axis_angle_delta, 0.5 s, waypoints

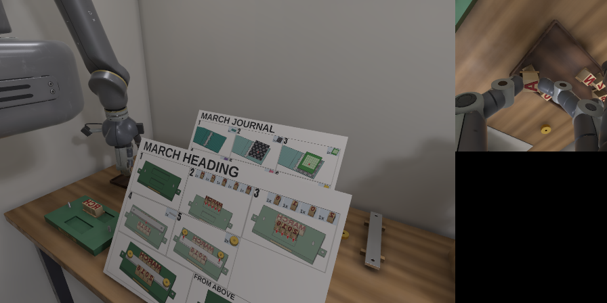R 432 260 883, 11 9 -99, 75 65 14, 17, tips 0 -22 175, 30 99 175, 0 18 178, -30 98 175. Base. Camera -3 -373 1265, 78 47 -42, 52 -85 2

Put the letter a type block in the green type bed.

position: -6.3 -3.2 0.0; rotation: -0.01 0.00 1.00 58.0; gripper: 0.3; thumb: 0.0 0.9 -0.3; index: 0.0 0.0 0.0; middle: 0.0 -1.4 -0.5; ring: 0.0 0.0 0.0
base: 0.0 0.0 0.0
